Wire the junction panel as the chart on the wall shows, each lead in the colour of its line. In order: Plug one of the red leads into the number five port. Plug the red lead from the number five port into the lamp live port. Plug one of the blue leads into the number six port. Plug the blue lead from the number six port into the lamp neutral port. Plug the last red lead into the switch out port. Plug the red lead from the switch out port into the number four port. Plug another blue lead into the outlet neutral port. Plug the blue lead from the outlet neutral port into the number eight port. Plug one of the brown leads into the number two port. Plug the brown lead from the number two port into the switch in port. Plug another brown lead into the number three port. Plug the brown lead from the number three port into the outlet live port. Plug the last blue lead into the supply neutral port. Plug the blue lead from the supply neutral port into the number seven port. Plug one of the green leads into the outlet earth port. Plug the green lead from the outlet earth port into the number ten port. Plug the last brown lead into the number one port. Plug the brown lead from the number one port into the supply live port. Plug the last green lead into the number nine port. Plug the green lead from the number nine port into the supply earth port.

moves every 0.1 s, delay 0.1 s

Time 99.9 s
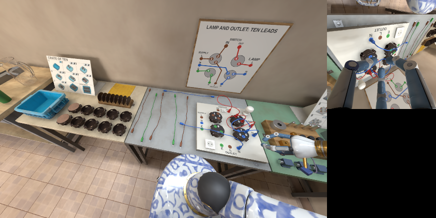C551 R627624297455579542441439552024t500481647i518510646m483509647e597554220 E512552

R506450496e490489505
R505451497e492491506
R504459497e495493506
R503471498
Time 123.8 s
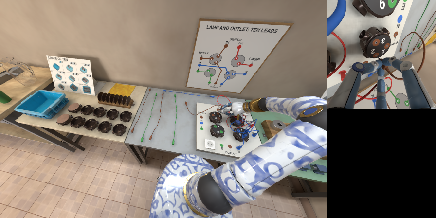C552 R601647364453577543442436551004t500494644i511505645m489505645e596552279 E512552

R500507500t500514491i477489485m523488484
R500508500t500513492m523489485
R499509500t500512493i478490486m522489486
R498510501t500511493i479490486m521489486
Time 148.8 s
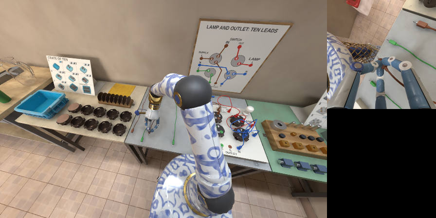C552 R477646327480586453517550585003t500494642i511503645m489503645e518546300 E512552

R500435503523492501500
R500436503522492500500
R500436503522491499500t500512493i468489475m532489475
R502437503523491498500
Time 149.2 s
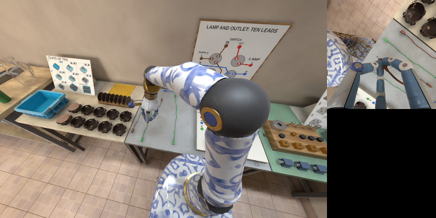C552 R478618330483597484505517598003t500495642i511503645m489503645e527532276 E512552

R509439503523492498500
R519443504521491497500t500511493m533489474
R535458506512486494500
R550474507502481492500i467489474
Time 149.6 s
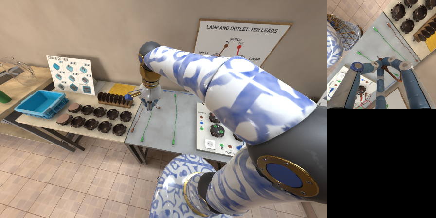C551 R484593332487598514491485599003t500495642i511503645m489503645e537527258 E512552

R559490508495478490500
R562501508493478491500t500510494m534489473
R561511509496481494500
R561518509499485498500
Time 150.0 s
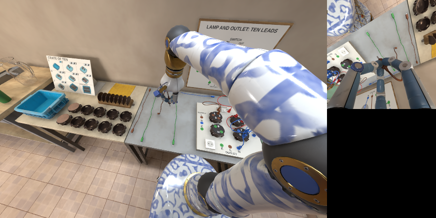C552 R509589335495600506460492591003t500495642i511503645m489503645e541526255 E512552

R559523509503489503500
R558527509507492506500t500509495i467489473
R558530510509493508500
R556530510509493508500
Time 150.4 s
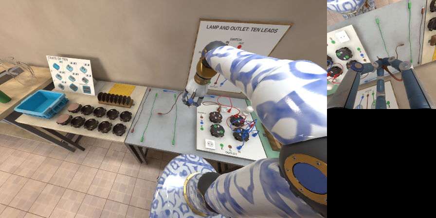C552 R534599340488599512446483583003t500495643i511503645m489503645e544526252 E512552

R556531510510494507500
R557531510510494507500
R556531510510494507500t500508495i466489472m535490472
R556531511510495507500
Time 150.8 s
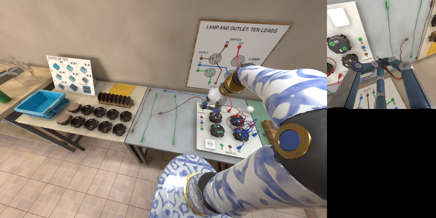C551 R558612344474594523441466573003t500494643i511503645m489503645e546526256 E512552

R557531511511495507500e506511554
R557531511511495506500t500507496i467490473m534490473
R555532511511495506500
R554535510511495506500t500507497i466490473
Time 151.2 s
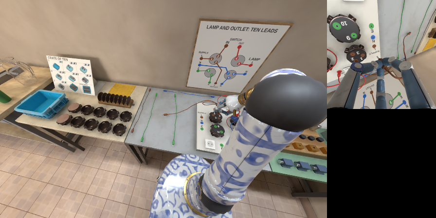C552 R582625349462586534440449562003t500494643i511503645m489503645e549531278 E512552

R545537508509496504500m535490472
R533537506506498502500t500506497
R518530504
R507523502i466491473m534491473
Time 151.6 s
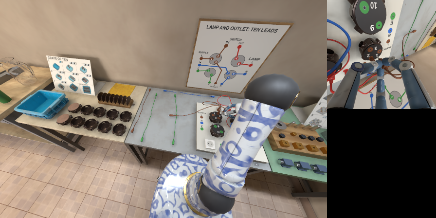C552 R598640352455579541440439552003t500494643i511503645m489503645e564543296 E512552

R501513500
R500506500t500517488i470486477m530486477
Re498502504
hold
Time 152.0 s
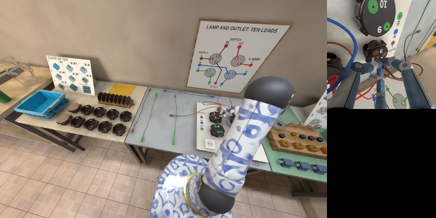C551 R599645353455579541441439552003t500495642i511503645m489503645e568547300 E512552

Rm531486476
hold
Rt500515490
hold
R498503501499500499500
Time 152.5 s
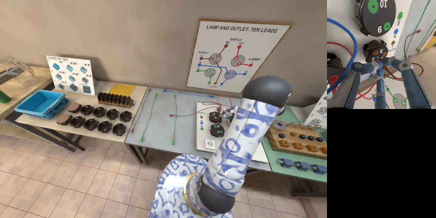C552 R599645353455579541441439553002t500496642i511503645m489503645e567547300 E512552

R496507502498500497500
R497507502
R499505500
R500505500
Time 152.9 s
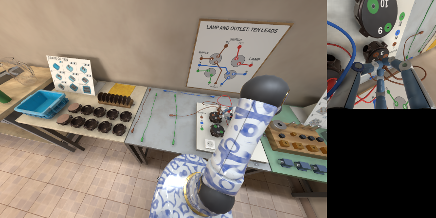C552 R598647353457581540439442554002t500496642i511503645m489503645e566547301 E512552

R500506500
R500508500
R499510500
R499511500
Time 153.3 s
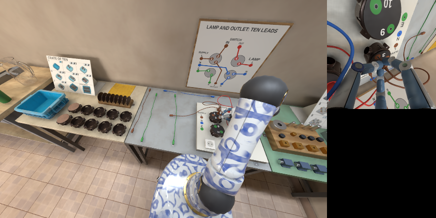C552 R598650354457581540439442554002t500496641i511503645m489503645e567548302 E512552

R499511501
R499510501
R499510501
hold
